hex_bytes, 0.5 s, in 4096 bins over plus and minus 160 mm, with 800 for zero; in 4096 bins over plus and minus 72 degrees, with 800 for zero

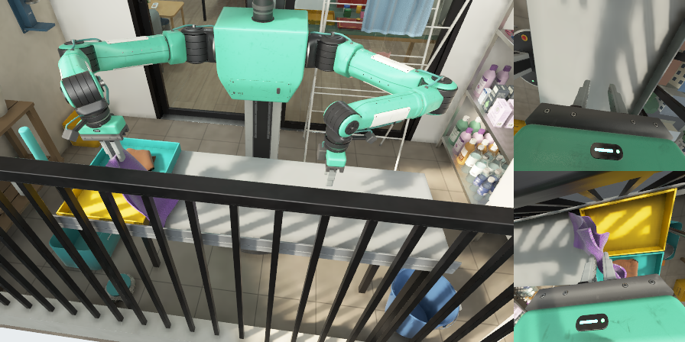R -379 620 676, 11 99 -2, -99 11 12, 13. L 220 697 678, 0 100 0, -9 0 -100, 35. Base. Camera 829, 1 71 71, 100 -1 0

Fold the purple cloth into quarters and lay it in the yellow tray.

7FED0C913855806807EC17FB7FF7FE800800800AE1800800800
